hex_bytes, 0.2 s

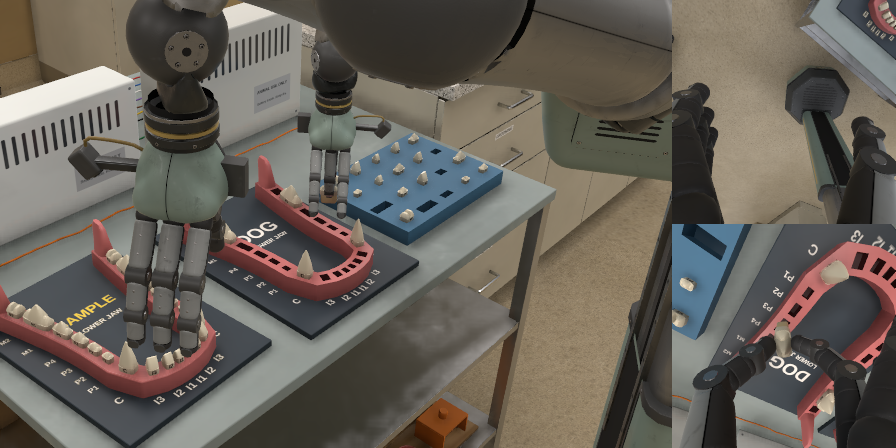R 28 760 1312, 1 100 2, -4 2 -100, 12, tips 0 -16 145, 23 97 134, 0 14 147, -23 92 137. L -107 479 642, 0 100 0, 18 0 98, 126, tips 0 76 145, 23 -74 147, 0 -74 147, -23 -74 147. Base. Camera 882, 3 54 84, 100 -5 0

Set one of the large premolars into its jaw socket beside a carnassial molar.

6409457FC8168029D3FFF8008008008008008008008008008008008007FF7FB801800800800000800800800800800800800800800800800800800800800
